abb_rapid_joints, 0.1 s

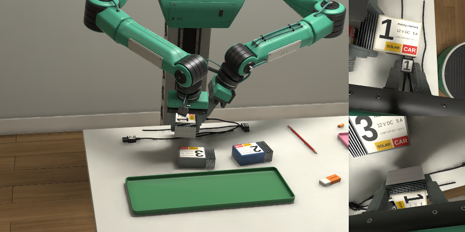R joints 85 19 -97 60 -78 91 -132, 691 -132 69, -27 3 -96, -13 -99 0, 60. L joints 83 16 -96 79 102 -59 -40, 630 -72 73, -6 -45 -89, -99 13 0, 21. Torso joints 571. Camera 2137 -403 865, -88 14 -46, 13 99 5
T_ROB_R: MoveAbsJ [85.3,19.2,-97.2,60.0,-78.1,90.6,-132.4], vmax, fine, tool0;
T_ROB_R: g_MoveTo 59.5;
T_ROB_L: MoveAbsJ [83.2,16.0,-96.1,78.9,102.0,-58.7,-39.7], vmax, fine, tool0;
T_ROB_L: g_MoveTo 20.8;
Set_torso [570.7];

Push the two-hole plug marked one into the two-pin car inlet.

T_ROB_R: MoveAbsJ [85.1,19.1,-96.8,60.1,-77.7,89.9,-130.4], vmax, fine, tool0;
T_ROB_R: g_MoveTo 49.6;
T_ROB_L: MoveAbsJ [82.9,15.5,-95.7,78.5,102.4,-58.5,-39.7], vmax, fine, tool0;
T_ROB_L: g_MoveTo 1.0;
